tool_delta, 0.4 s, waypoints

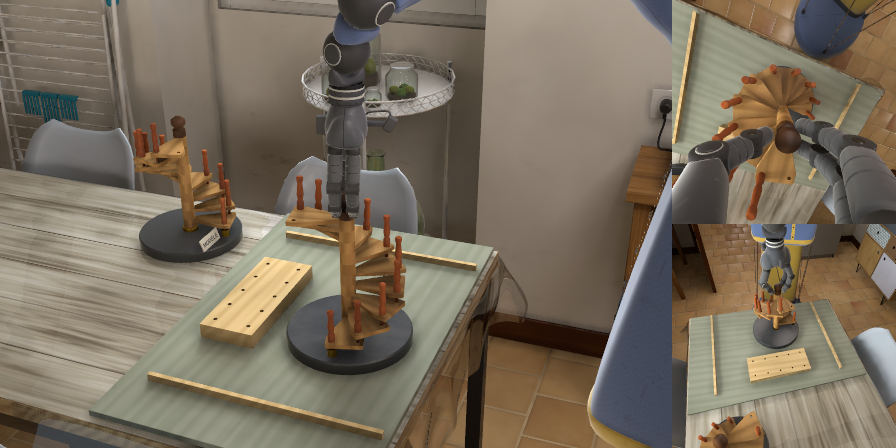R -4 691 1410, -3 100 -6, -10 -6 -99, 26, tips 0 -25 177, 15 24 178, -15 24 178. Base. Camera 1735, -1 46 89, 100 3 0

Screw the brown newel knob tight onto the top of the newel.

R497502500498506409499t500500500i500500500m500500500 B500500500
